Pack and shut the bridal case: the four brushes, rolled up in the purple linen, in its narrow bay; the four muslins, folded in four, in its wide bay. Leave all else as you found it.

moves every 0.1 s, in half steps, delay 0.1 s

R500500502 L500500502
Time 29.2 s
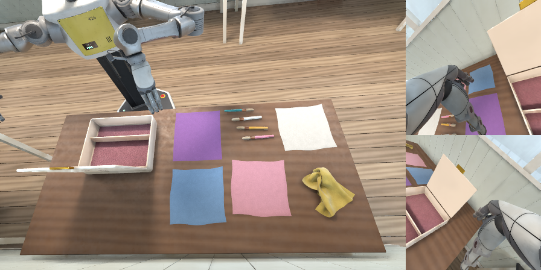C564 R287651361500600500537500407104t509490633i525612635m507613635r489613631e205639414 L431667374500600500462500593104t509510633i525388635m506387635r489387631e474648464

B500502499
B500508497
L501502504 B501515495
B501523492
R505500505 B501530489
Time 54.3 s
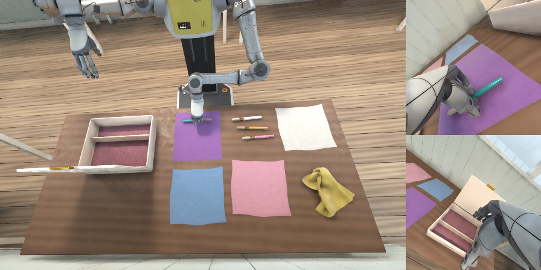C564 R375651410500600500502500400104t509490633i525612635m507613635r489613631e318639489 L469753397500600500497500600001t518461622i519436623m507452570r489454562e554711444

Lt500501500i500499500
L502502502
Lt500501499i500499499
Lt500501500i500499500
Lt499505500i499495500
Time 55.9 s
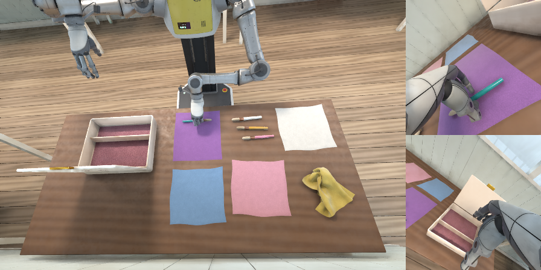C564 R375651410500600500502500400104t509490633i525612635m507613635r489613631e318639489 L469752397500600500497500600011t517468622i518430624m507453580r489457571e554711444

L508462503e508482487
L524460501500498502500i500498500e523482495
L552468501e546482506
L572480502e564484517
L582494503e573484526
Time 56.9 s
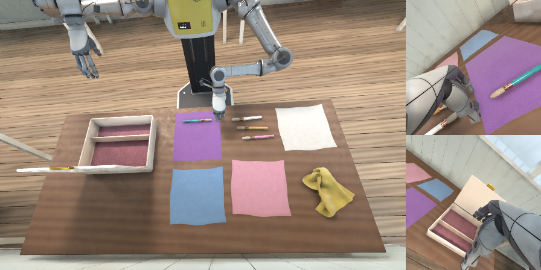C564 R375651410500600500502500400104t509490633i525612635m507613635r489613631e318639489 L502743397499600500496500600013t516470622i518428624m507453580r489457571e584701455

L586502504500498500500e566472548
L586502504e564470549
L586502504e560466551
L586502504500498500500e556464550
L584500504e550462549
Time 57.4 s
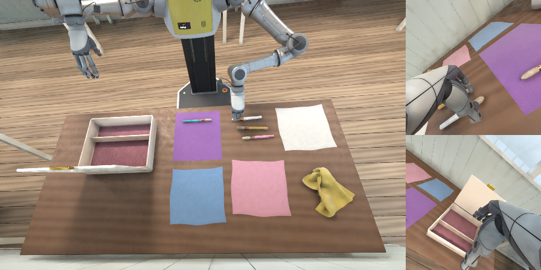C564 R375651410500600500502500400104t509490633i525612635m507613635r489613631e318639489 L526743397499600500495500600013t516470622i518428624m507453580r489457571e602692469

L574506504e538470544
L556514502e527482536
L536520501e515492522
L520520501
L506516503
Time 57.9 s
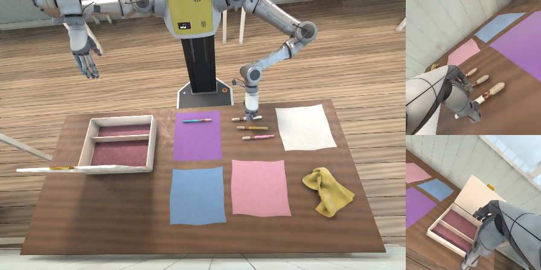C564 R375651410500600500502500400104t509490633i525612635m507613635r489613631e318639489 L539747397499600500494500600013t516470622i518428624m507453580r489457571e609688478

hold
L500502502
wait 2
L500508500
L502514500500498500500
L502520500
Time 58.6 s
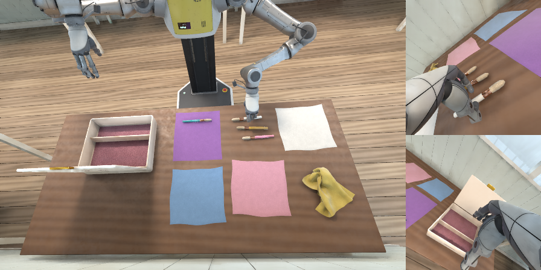C564 R375651410500600500502500400104t509490633i525612635m507613635r489613631e318639489 L540749397499600500494500600013t516470622i518428624m507453580r489457571e608689478

L502524498
L502522500500498498500
L502518500
hold
hold
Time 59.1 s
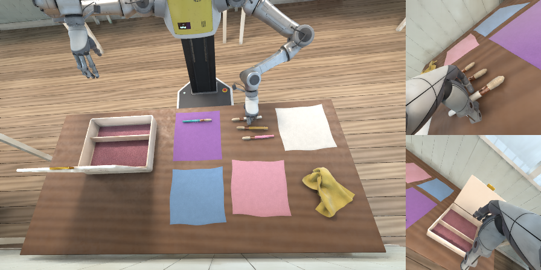C564 R375651410500600500502500400104t509490633i525612635m507613635r489613631e318639489 L540754397500600500493500600013t516470622i518428624m507453580r489457571e607692478

hold
hold
L502502502
L502504502
L500504502
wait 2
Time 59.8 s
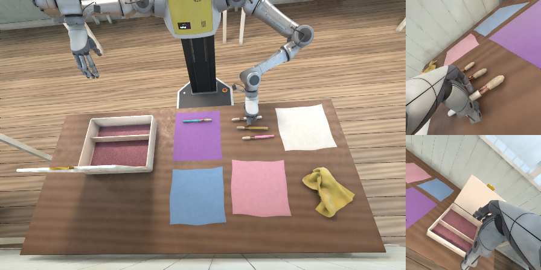C564 R375651410500600500502500400104t509490633i525612635m507613635r489613631e318639489 L540754397500600500493500600013t516470622i518428623m507453580r489457571e607693478

Li499500500
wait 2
Lt500497500i500503500
Lt501496500i501505500
Lt501496500
Lt501496500i501505500
Lt501496500i500504500
Lt501496500i500504500
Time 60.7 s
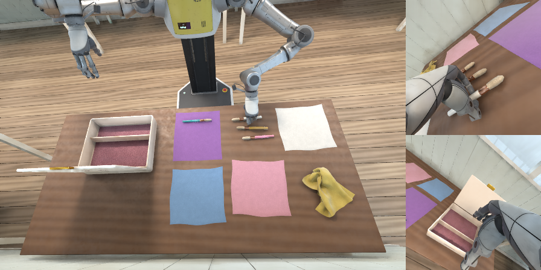C564 R375651410500600500502500400104t509490633i525612635m507613635r489613631e318639489 L540754397500600500493500600006t517465622i519434623m507453580r489457571e607693478

Lt500501500i500502500
Lt500498499i500502499r500500499
Lt500496499i501504498m500500497r500500497
hold
L500502502t500495499m500500496r500500497
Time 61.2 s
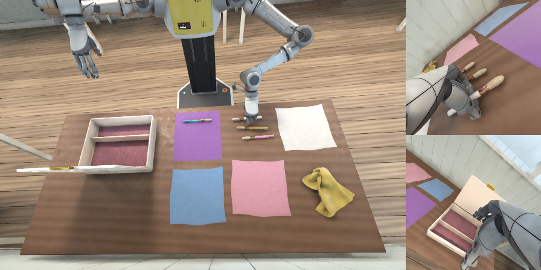C564 R375651410500600500502500400104t509490633i525612635m507613635r489613631e318639489 L540754397500600500493500600003t517463622i519435623m507453578r489457570e607693478

Lt500496499i500504499m500500497r500500497
L500504500t500496499m500500497r500500497
Lt500496499m500500497r500500497
L502502502m500500497r500499497
hold
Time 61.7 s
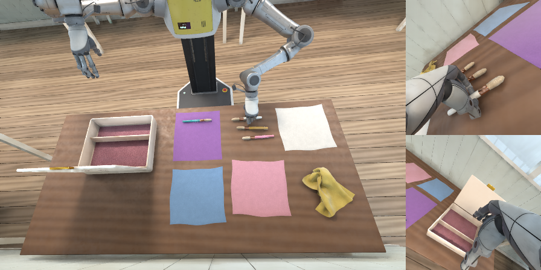C564 R375651411500600500502500400104t509490633i525612635m507613635r489613631e318639489 L540754397500600500493500600003t517463622i519436623m507453573r489457565e607693478

Lm500499497r500499498
hold
Lt500495499r500499499
hold
hold
L500494502
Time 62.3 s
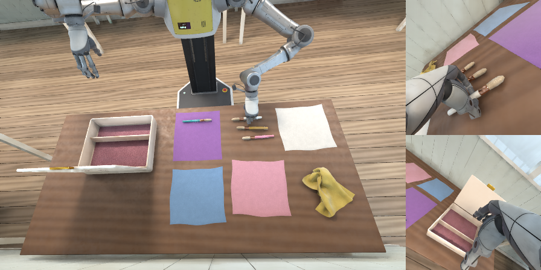C564 R375651410500600500502500400104t509490633i525612635m507613635r489613631e318639489 L540754397500600500493500600003t517463622i519436623m507452570r489455562e607693478

L500488502
L500484500
L500482500
L500482502
L502484502
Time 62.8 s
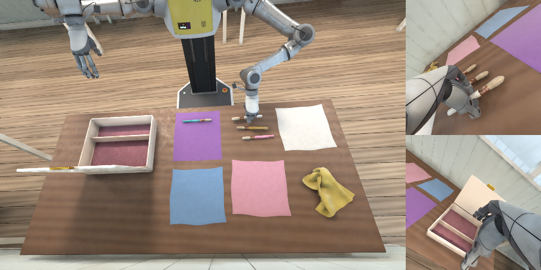C564 R375651410500600500502500400104t509490633i525612635m507613635r489613631e318639489 L540750397500600500493500600003t517463622i519435624m507452570r489455562e608691478

L500486502
L496486499
L488480498
L478474499
L462478497t500496498
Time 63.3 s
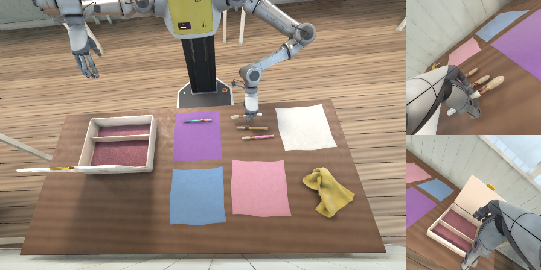C564 R375651410500600500502500400104t509490633i525612635m507613635r489613631e318639489 L537745397500600500493500600003t517463622i519435624m507452570r489455562e607689475

L446486497500502500500
L436494495e464520457
L434500497e460522454
L432502497500502500500
L432500497
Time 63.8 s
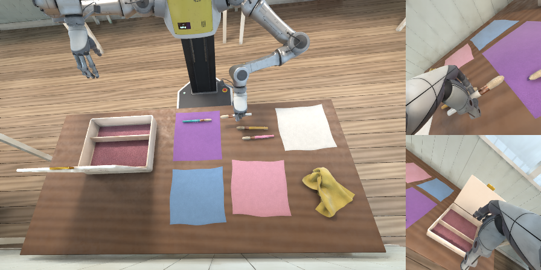C564 R375651410500600500502500400104t509490633i525612635m507613635r489613631e318640489 L521743395500600500494500600003t518463622i519435624m507452570r489455562e597695464

L434500497t500496499
L434500497500502500500
L434502497t500496499e449516461
L434502497t499496499e449514463
L434500497500502502500t499496499e446516466
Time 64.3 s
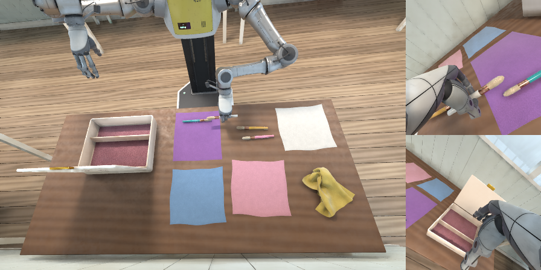C564 R375651410500600500502500400104t509490633i525612635m507613635r489613631e318639489 L502743394500600500495500600003t517463622i519435624m507452570r489455562e583701453

L434500497t499496499e446516468
L434500497t499496499e442514468
L434500497498502500500t499496499e442510468
L434500497t499496499
L434502497t499496499
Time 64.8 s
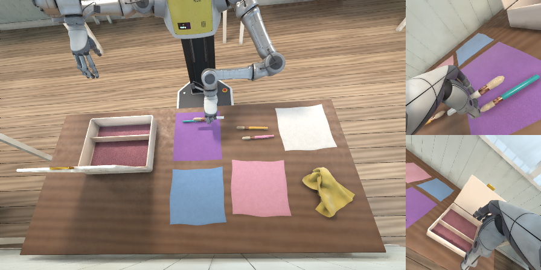C564 R375651410500600500502500400104t509490633i525612635m507613635r489613631e318639489 L485743393500600500496500600003t517463622i519435624m507452570r489455562e570704446

L438506497t499496499
L442512498500502502500t499496499
L460524500t499496498
L482532501t499496498e484508502
L494528501t499496499
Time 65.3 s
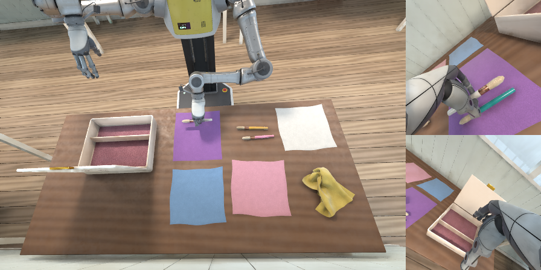C564 R375651410500600500502500400104t509490633i525612635m507613635r489613631e318639489 L470748392500600500497500600003t517463622i519435624m507452570r489455562e555707442

L498518502t499496499
Lt499496499i501505498
Lt499495499
Lt499495499
Lt499495499
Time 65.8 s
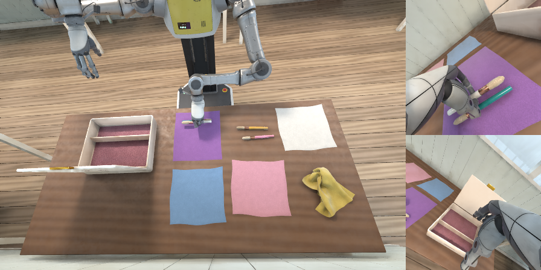C564 R375651410500600500502500400104t509490633i525612635m507613635r489613631e318639489 L470750392500600500497500600003t517463622i519436624m507452570r489455562e555708442

Lt499495498
Lt499495498
L502502502t499495498
L502504502t499496499
Lt499498499i500503499
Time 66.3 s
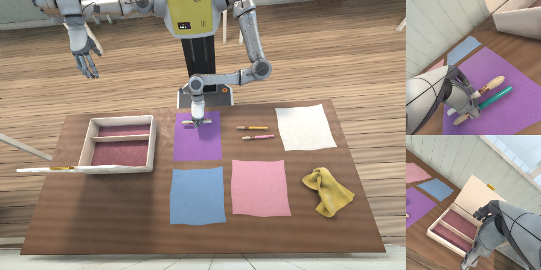C564 R375651410500600500502500400104t509490633i525612635m507613635r489613631e318639489 L470750392499600500497500600003t517463622i519436624m507452570r489455562e555708442

Lt500500501i500501500
Lt500501500i500499500
hold
Lt500501499i500499499
Li500499500
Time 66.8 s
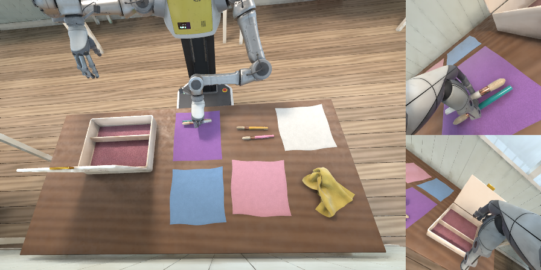C564 R375651410500600500502500400104t509490633i525612635m507613635r489613631e318639489 L470750392499600500497500600006t517465622i518434624m507452570r489455562e555708442

L502502500t500504500i500496500
Lt500503500m500500501r500500501
Lm500501505r500501505
Lm500500506r500501506
Lm500500507r500501506
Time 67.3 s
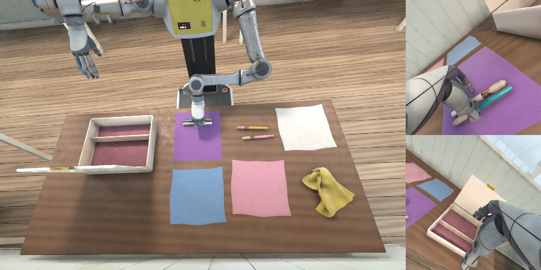C564 R375651410500600500502500400104t509490633i525612635m507613635r489613631e318639489 L470750391499600500497500600010t517468622i518430624m507453574r489456566e555708442

Lm500500505r500501504
Li499500500m499501504r500501503
hold
Lr500500501
L502496502t500501500
L502490502
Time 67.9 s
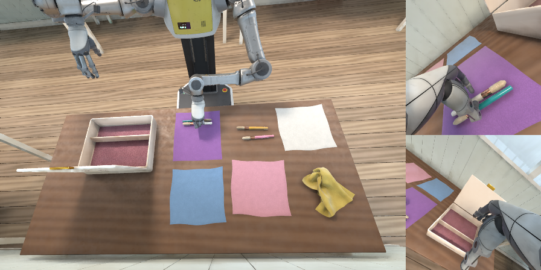C564 R375651410500600500502500400104t509490633i525612635m507613635r489613631e318639489 L470750391499600500497500600010t517468622i518430624m506453580r489457571e555708442

L508478503t500502500i500498500
L516466502
L536468499500502500500
L564480493e557478508
L582492491500502500500e572476518
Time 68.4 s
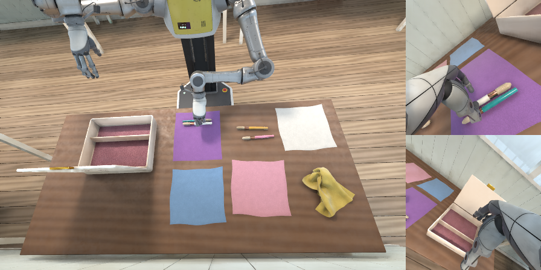C564 R375651410500600500502500400104t509490633i525612635m507613635r489613631e318639489 L476743391499600500498500600013t516470622i518428624m506453580r489457571e563705443

L590498490
L592500491500502500500
L590502490500504498500
L590500490e570472536
L590502490500502500500e569468538
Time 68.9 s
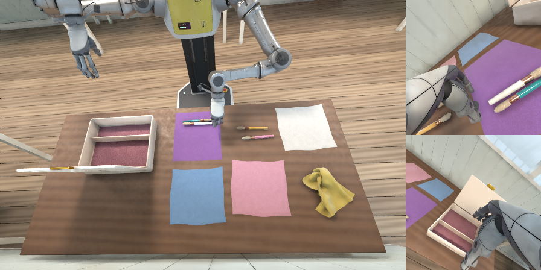C564 R375651410500600500502500400104t509490633i525612635m507613635r489613631e318639489 L500743388500600500500500600013t516470622i518428624m506453580r489457571e583699452

L592500489
L592500491500502500500
L590502490500502500500
L590502490500502500500
L590502490500502500500e547464541
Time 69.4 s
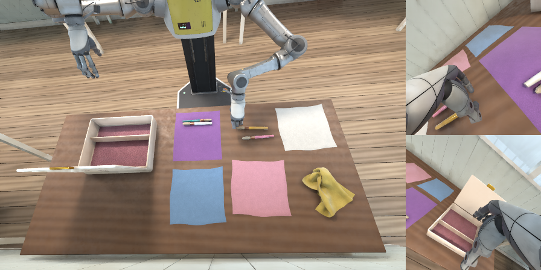C564 R375651410500600500502500400104t509490633i525612635m507613635r489613631e318639489 L525743384500600500503500600013t516470622i518428624m506453580r489457571e599690464

L588500490e543460538
L576508492500502500500e534470533
L557518496
L535524499
L516522500
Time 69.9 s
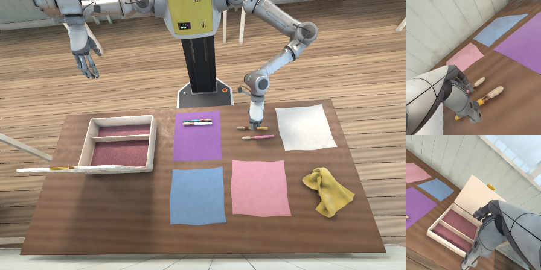C564 R375651410500600500502500400104t509490633i525612635m507613635r489613631e318639489 L545745382500600500504500600013t516470622i518428624m506453580r489457571e607684472

L504516501
hold
hold
hold
L500508502
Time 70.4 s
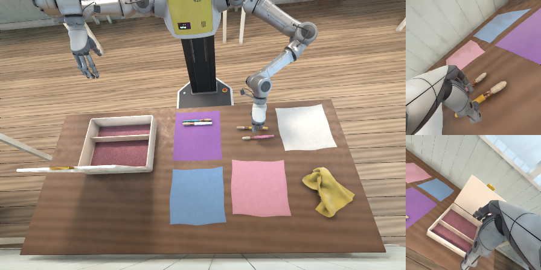C564 R375651410500600500502500400104t509490633i525612635m507613635r489613631e318639489 L546748382500600500504500600013t516470622i518428624m506453580r489457571e607685472

L500516502
L502520502
L502524502
L500522502
L498516502
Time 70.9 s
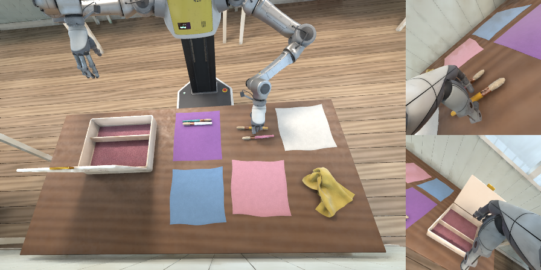C564 R375651410500600500502500400104t509490633i525612635m507613635r489613631e318639489 L546753382500600500504500600013t516470622i518428624m506453580r489457571e606689473

L500510502
hold
hold
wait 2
L500504500
hold
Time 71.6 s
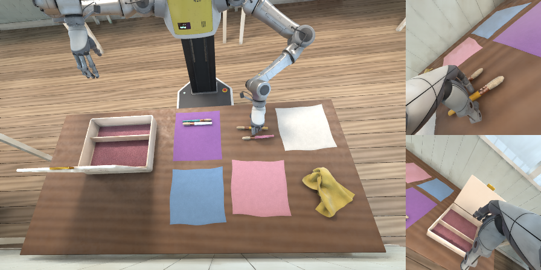C564 R375651410500600500502500400104t509490633i525612635m507613635r489613631e318639489 L546754382500600500504500600013t516470622i518428624m506453580r489457571e606689473

L500506502
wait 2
Lt500499500i500501500
L500504502500500500500t501496500i500504500
hold
Lt501496500
L501504504t501496500i501504500
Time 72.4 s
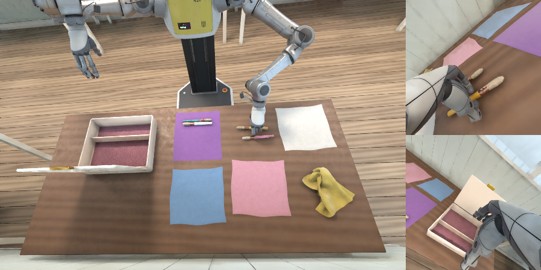C564 R375651410500600500502500400104t509490633i525612635m507613635r489613631e318639489 L546754381500600500504500600008t517466622i518431623m506454580r489457571e605690473

Lt501496501
Lt500496501i500504501
Lt501495500i500504501
Lt500499499i499500500
Lt500497498i500502498m500499500r500500499
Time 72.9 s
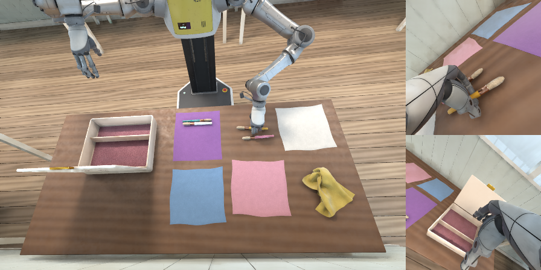C564 R375651411500600500502500400104t509490633i525612635m507613635r489613631e318639489 L546754382500600500504500600002t518462623i519434624m506454580r489457571e606690473

Lt500495498i500504498m501500497r500500497
Lt500495499
Lt500496499m500500496r500500497
Lt500496499m500500497r500500497
Lt500496499i501504499m500500497r500500497
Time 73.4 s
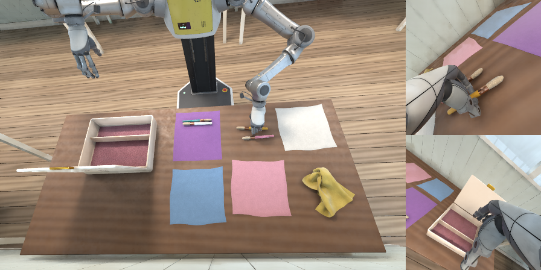C564 R375651410500600500502500400104t509490633i525612635m507613635r489613631e318639489 L546754382500600500504500600001t518461622i518434623m507453576r489457568e606690473

L500500502t500496499m500500497r500500497
L500494502
L500490502t500496499m500500497r500499498
L502484502
L502482502
